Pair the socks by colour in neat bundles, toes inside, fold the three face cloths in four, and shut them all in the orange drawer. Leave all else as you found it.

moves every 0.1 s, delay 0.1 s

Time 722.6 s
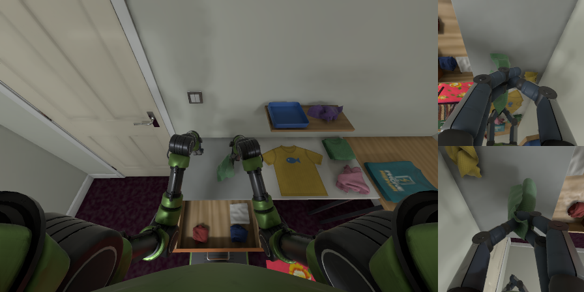C554 R521669357483597517501517401000t500505641i512517643m488507648e554651254 L476658357517597517499483598000t500501639i512507641m488505642e449650258 E500555

Re503474491 L500473499e500473501
Re502475492 L500474499e500474501
Re502477493 L500476499t500507503e500476501
R500499499e502480495 L500479499e500479501
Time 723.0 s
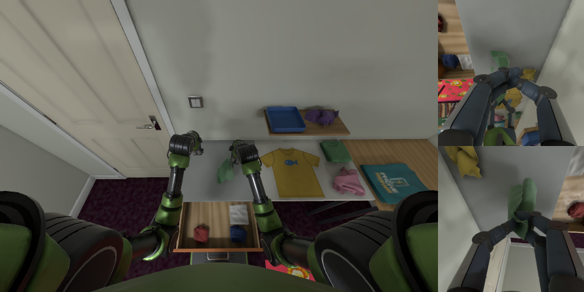C555 R526681355483597517501517401000t500505641i512517643m488507648e559657250 L481663355517597517499483598000t500501639i512507641m488505642e454656256 E500555

Re501484496 L500483499e500483501
L500487498e500487501
L500491498e500492501
hold
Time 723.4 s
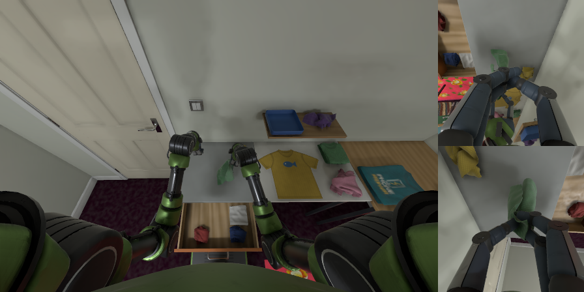C555 R518687354483597517501517402000t500505641i512518643m488507648e552657247 L474662354517597517499483598000t500500639i512507641m488505642e447656255 E500555

hold
R500498499
hold
hold
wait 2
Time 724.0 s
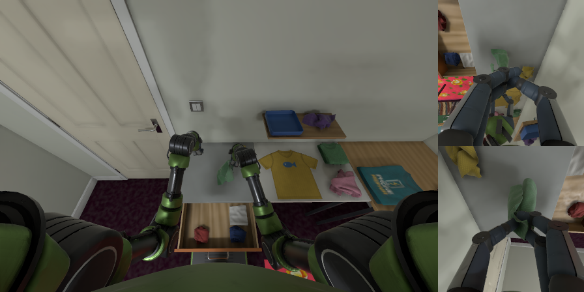C555 R521689357483597517502517402000t500505641i512517643m488507648e555658250 L476664356517597517499483598000t500500639i512507641m488505642e450657257 E500555

hold
R500499497500502500500 L501505496499498499500
R500499496501505500500 L501511493498497497500t500512504i500481507m500483506
R500499493501511500500 L500519489497494493500t500522505i500472508m500475507
R500498491501515500500 L500524486496492490500t500528505i500466508m500473506
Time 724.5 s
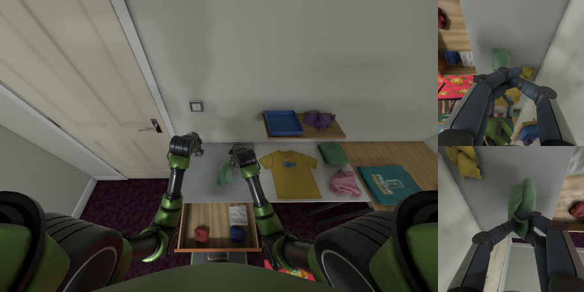C555 R521689357483597518498518402000t500505641i512518643m488507648e555658250 L476666355519597516496484599000t500500639i512507641m488504642e450657256 E500555

R499498489501519500500 L500529483495490488500t500529505
R500498488501520500500 L500532481494488487500t500518503i500478503m500481502
R499499488501521500500 L500534480493488486500t500505501i500493500m500490500
R499499489501521500500 L501535480494488485500t500500501i500498499m500495500
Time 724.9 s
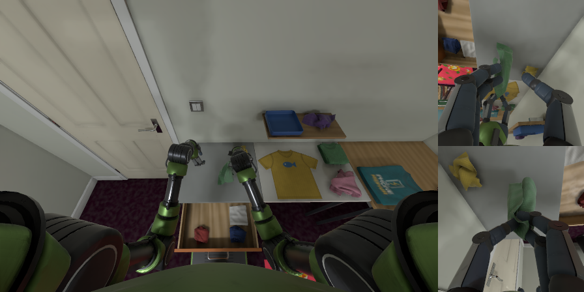C555 R521688353488597522476519405000t500506641i512518643m488507648e556658247 L477677350531594513481492598036t500528644i512474648m488476648e447658247 E500555

R499498490501521501500 L502535479496488485500t500498500i500501499m500499499
R498498490502520501500 L503535479500487485500t500498500m500501499
R497498490501519501500 L504534478503487485500
R497498490501518500500 L505534478506486485500i500501499m500501499
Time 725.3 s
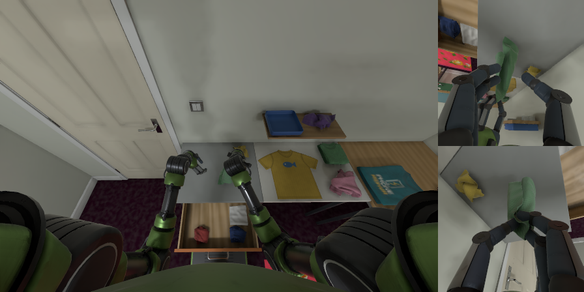C555 R520688351492596525457520412000t500506641i512518644m488508648e556658246 L478687344543589515469499595034t500526644i512475647m488475648e446658238 E500555

R496498491501518500500 L506534478507486486500t500499501
R496499491501518500500 L507534478507486486500
R496499492501518501500 L507534478507486485500m500501500
R496499492501518501500 L507534479508486485500t500499500
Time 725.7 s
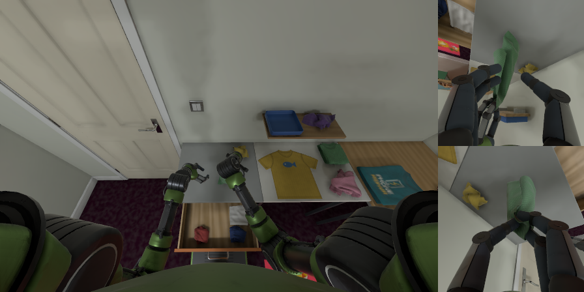C555 R519688348497596528438520424000t500506641i512517644m488508648e555658248 L480699338555578531452499588032t500525645i512476647m488476647e442655220 E500555

R495499492501518501500 L508533480508486486500t500499500i500501500
R494498492501518501500 L510531480509487486500
R493498492501518501500 L512528483509488487500
R493498493500518501500 L513525485508490489500
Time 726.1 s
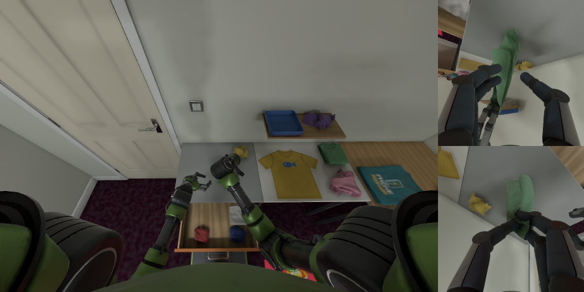C555 R517688346502596529424520439000t500506641i512517644m488508648e553658251 L483710332559566547439499579030t500524645i512477647m488477647e437652212 E500555

R493499494500518501500t500520485 L514523487508491490500
R493499494500518501500 L515522488508491490500
R492499494501519501500 L515521489509491490500
R492499494501519501500 L515520490510491489500
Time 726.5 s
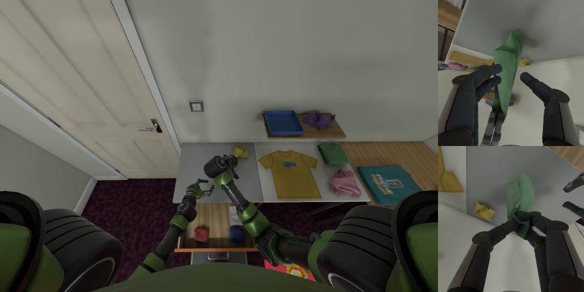C555 R516688344506596529414520453000t500506641i512517643m488508648e550658254 L487717329560556556432500573030t500524645i512477647m488477647e433651212 E500555

R493499495501518501500 L515518491511491490500
R494498496500515500500 L513514492509493491500
R496499496500511500500 L511510493507495494500
hold
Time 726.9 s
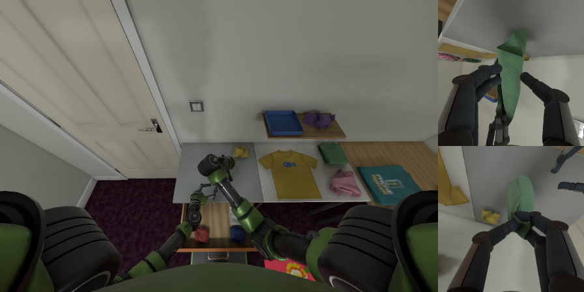C555 R513687343511595528406519472000t500506641i512517643m488508648e545656259 L492723326560543568425500566030t500524645i512477647m488477647e427653219 E500555

L504502498502499498500
hold
hold
hold
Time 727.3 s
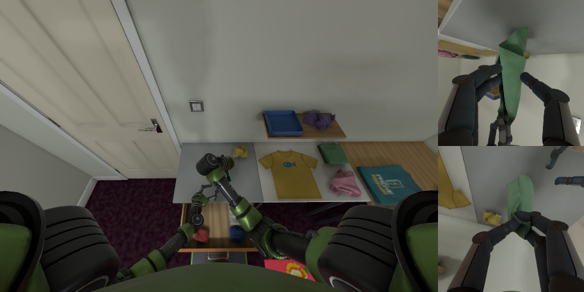C555 R513687342512595528405519474000t500506641i512517643m488508648e545656259 L493723326560540569424500565030t500524645i512477647m488477647e427653220 E500555

hold
hold
hold
hold
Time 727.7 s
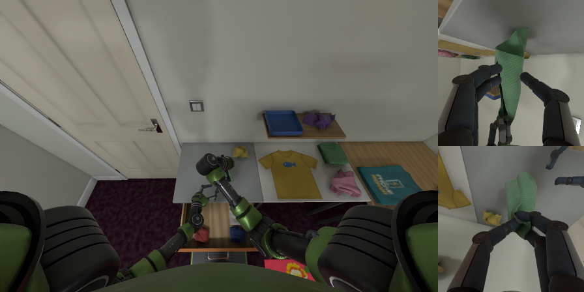C555 R513687342512595528405519474000t500506641i512517643m488508648e545656259 L493723326560540569424500565030t500524645i512477647m488477647e427653220 E500555

R502499499
hold
hold
hold
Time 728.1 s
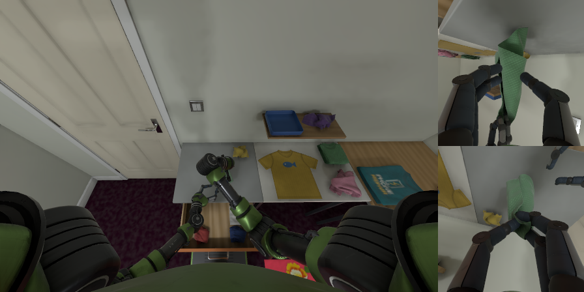C555 R513687343512595528405519474000t500506641i512517643m488508648e545656259 L493723326560540569424500565030t500524645i512477647m488477647e427653220 E500555

hold
hold
hold
hold
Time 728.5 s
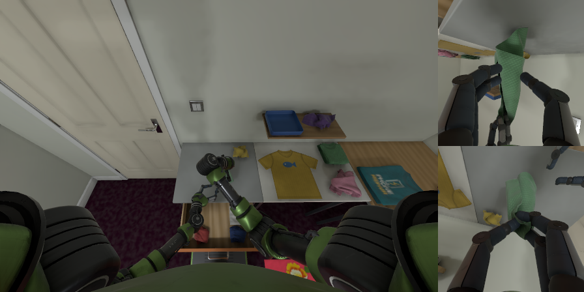C555 R513687343512595528405519474000t500506641i512517643m488508648e545656259 L493723326560540569424500565030t500524645i512477647m488477647e427653220 E500555

hold
hold
hold
hold
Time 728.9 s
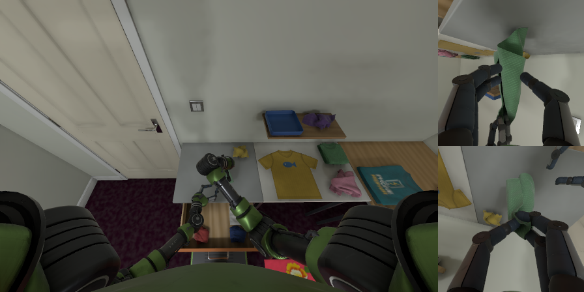C555 R513687343512595528405519474000t500506641i512517643m488508648e545656259 L493723326560540569424500565030t500524645i512477647m488477647e427653220 E500555

hold
hold
hold
hold
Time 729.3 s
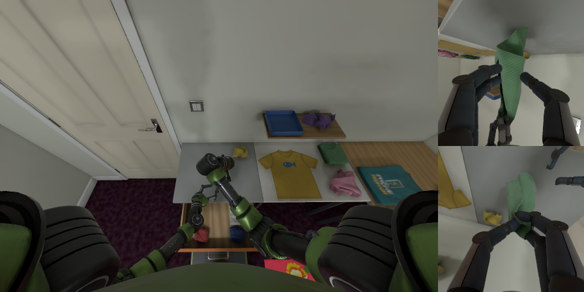C555 R513687343512595528405519474000t500506641i512517643m488508648e545656259 L493723326560540569424500565030t500524645i512477647m488477647e427653220 E500555

hold
hold
hold
hold
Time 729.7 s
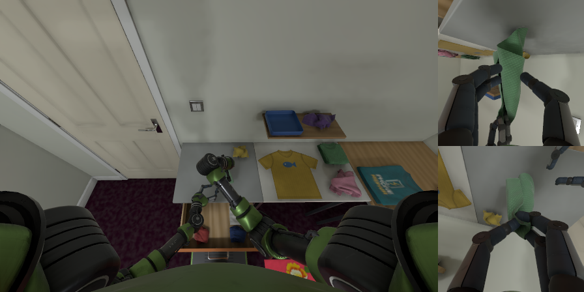C555 R513687343512595528405519474000t500507640i512517643m488508648e545656259 L493723326560540569424500565030t500524645i512477647m488477647e427653220 E500555

hold
hold
hold
hold
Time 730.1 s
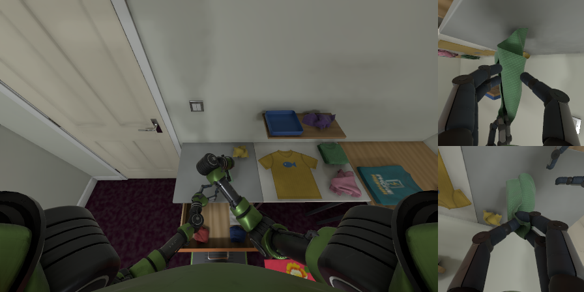C555 R513687343512595528405519474000t500507640i512517643m488508648e545656259 L493723326560540569424500565030t500524645i512477647m488477647e427653220 E500555

hold
hold
hold
Rt500519487m500470483
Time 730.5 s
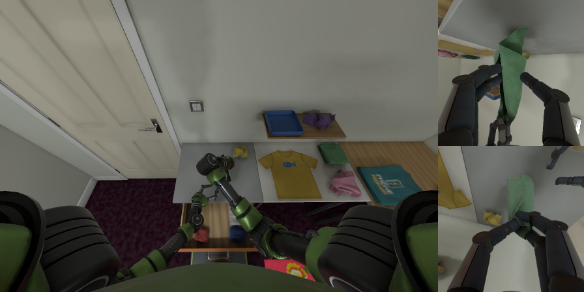C555 R513687343512595528405519474000t500507640i512516643m488509649e545656259 L492723326560540569424500565030t500524645i512477647m488477647e427653220 E500555

hold
hold
hold
hold
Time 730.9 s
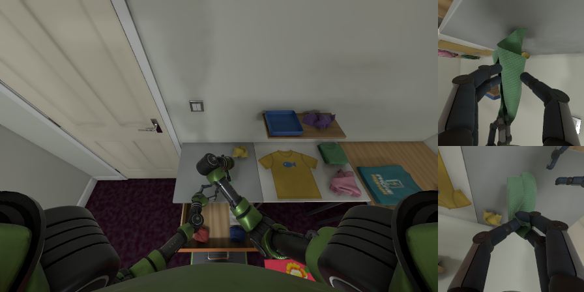C555 R513687343512595528405519474000t500508640i512517643m488509649e545656259 L493723326560540569424500565030t500524645i512477647m488477647e427653220 E500555

hold
hold
hold
hold
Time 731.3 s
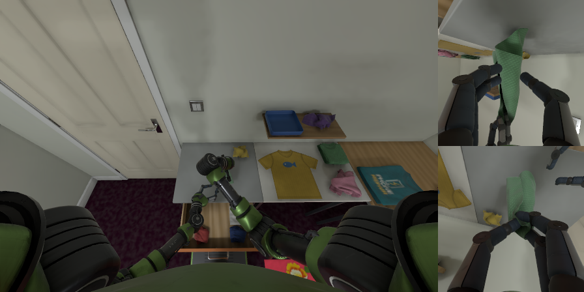C555 R513687343512595528405519474000t500508640i512517643m488509649e545656259 L493723326560540569424500565030t500524645i512477647m488477647e427653220 E500555

hold
hold
hold
hold
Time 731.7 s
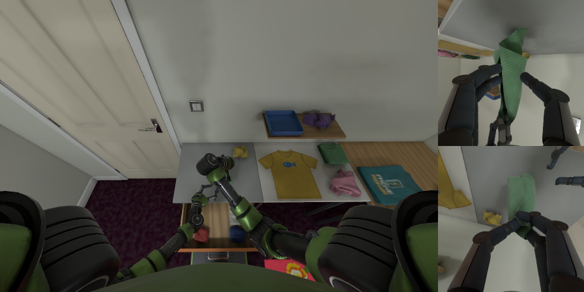C555 R513687343512595528405519474000t500508640i512517643m488509649e545656259 L493723326560540569424500565030t500524645i512477647m488477647e427653220 E500555

hold
hold
hold
hold
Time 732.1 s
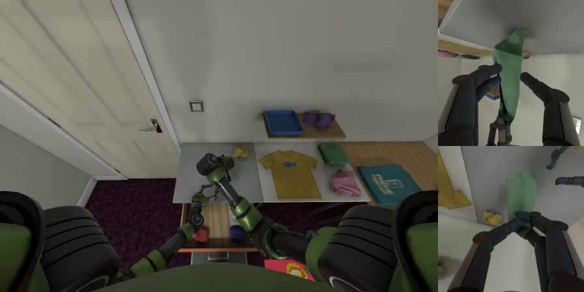C555 R513687343512595528405519474000t500508640i512517643m488509649e545656259 L493723326560540569424500565030t500524645i512477647m488477647e427653220 E500555

hold
hold
hold
hold
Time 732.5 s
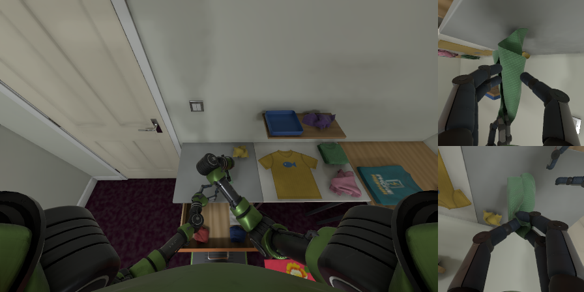C555 R513687343512595528405519474000t500508640i512517643m488509649e545656259 L493723326560540569424500565030t500524645i512477647m488477647e427653220 E500555

hold
hold
hold
hold
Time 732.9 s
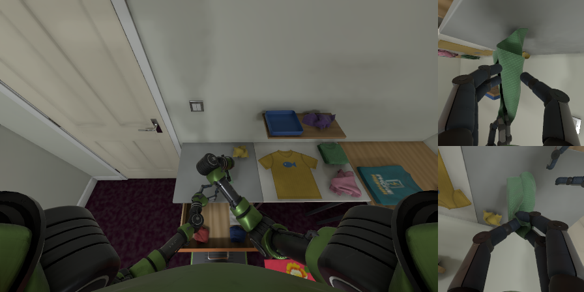C555 R513687343512595528405519474000t500508640i512517643m488509649e545656259 L493723326560540569424500565030t500524645i512477647m488477647e427653220 E500555

hold
hold
hold
hold
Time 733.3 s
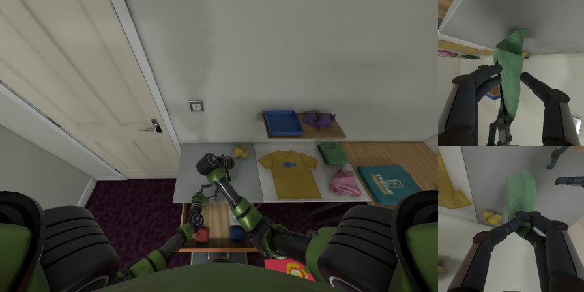C555 R513687343512595528405519474000t500508640i512517643m488509649e545656259 L493723326560540569424500565030t500524645i512477647m488477647e427653220 E500555

hold
hold
hold
hold
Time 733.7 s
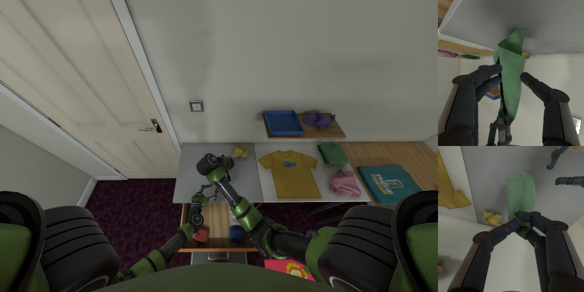C555 R513687343512595528405519474000t500508640i512517643m488509649e545656259 L493723326560540569424500565030t500524645i512477647m488477647e427653220 E500555

hold
hold
hold
hold
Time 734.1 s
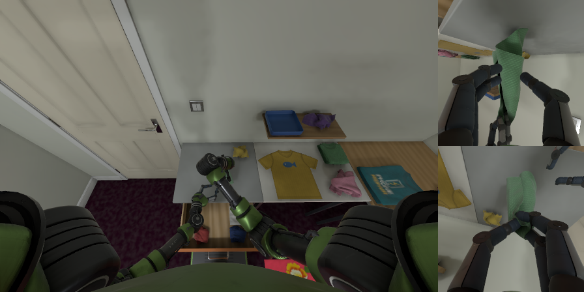C555 R513687343512595528405519474000t500508640i512517643m488509649e545656259 L493723326560540569424500565030t500524645i512477647m488477647e427653220 E500555

R501500499500498500500 L501500499
R501500499500495500500 L501501499
R502500500500491500500 L501501499500501500500
R502499500500487500500 L502501499
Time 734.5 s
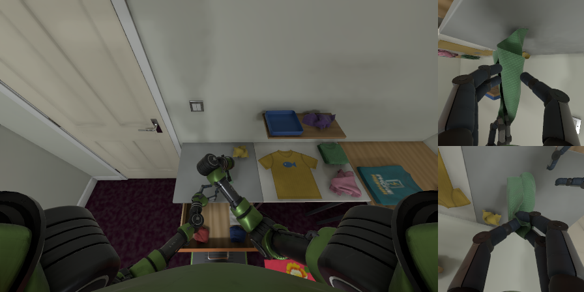C555 R513687343511595528406519471000t500508640i512517643m488509649e545656258 L493724326560540569424500565030t500524645i512477647m488477647e427653221 E500555

R503499500500484500500 L502501499
R503499501500482500500 L502502499501501500500
R503500501500482499500 L502502500501502500500
R503499501500482499500 L502502500
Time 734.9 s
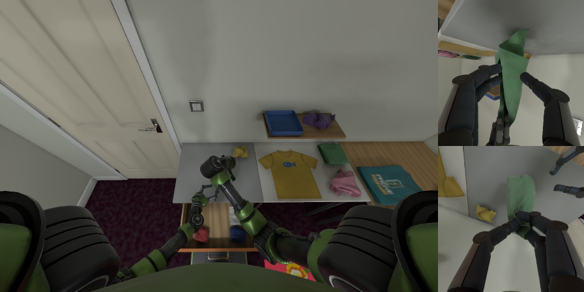C555 R514687343506595529413519455000t500508640i512517643m488509649e548657255 L493724326561540568425500566030t500524645i512477647m488477647e427653221 E500555

R503500501499482499500 L502502500500502500500
R503499501499481500500 L502502500
R503500502500481500500 L502502500500502499500
R503500502500481500500 L502502500
